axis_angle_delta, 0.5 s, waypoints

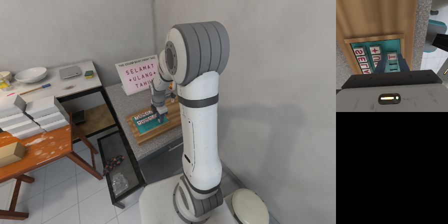R 487 28 73, 0 0 -100, -97 -25 0, 34. Base. Head -17 46. Camera 1 126 637, 66 -20 -72, -29 -96 0

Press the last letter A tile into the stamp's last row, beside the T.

position: 2.0 -7.4 2.5; rotation: 0.01 0.02 1.00 16.4
base: 0.0 0.0 0.0
